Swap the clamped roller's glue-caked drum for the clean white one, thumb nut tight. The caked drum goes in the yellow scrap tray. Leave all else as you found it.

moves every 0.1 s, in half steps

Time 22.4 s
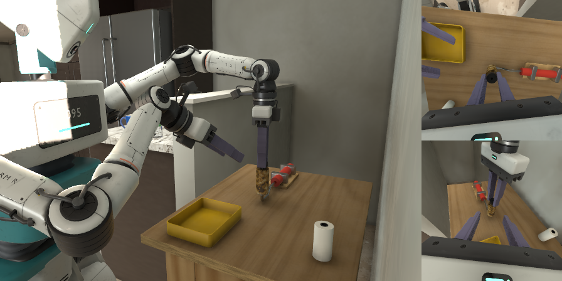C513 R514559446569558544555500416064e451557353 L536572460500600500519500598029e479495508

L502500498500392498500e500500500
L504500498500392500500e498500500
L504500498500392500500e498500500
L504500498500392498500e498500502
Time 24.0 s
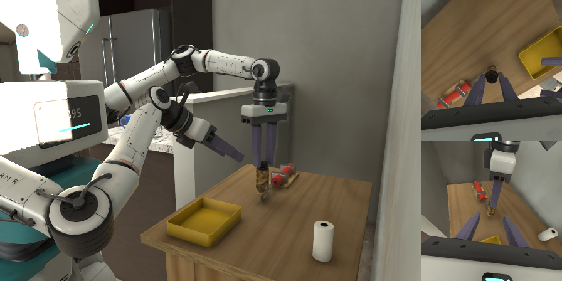C513 R514559446568558544555500416064e451557353 L537571460500600500415500447038e479495507

hold
hold
L500500500500546500500
L500500500500590500500
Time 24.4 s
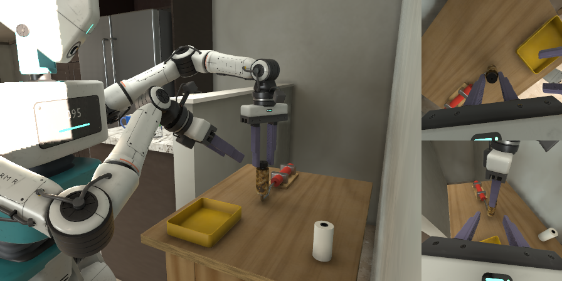C513 R514559446568558544555500416064e451557353 L536571460500600500405500468038e479495508

L500500500500606500500e505518511
L500500500500608500500
L500500502500610500500
L500498500500608500500e503514506
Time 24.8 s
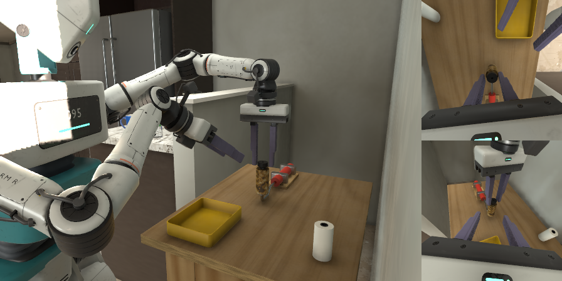C513 R514559446568558544555500416064e451557353 L537571460500600500412500547038e480498510

L500500500500608500500
L500502500500608500500
L500500500500608500500e503514506
L500500500500608500500
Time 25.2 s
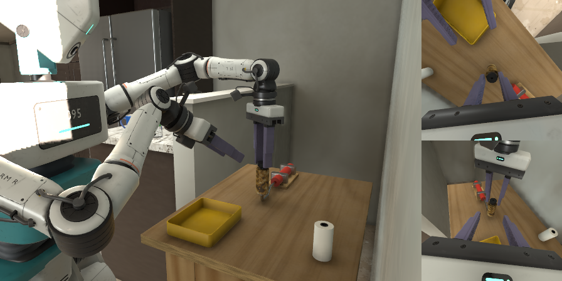C513 R514559446568558544555500416064e451557353 L536571460500600500464500593038e481501511

L500500500500608500500
L500500500500608500500
L500500500500608500500
L500500500500608500500
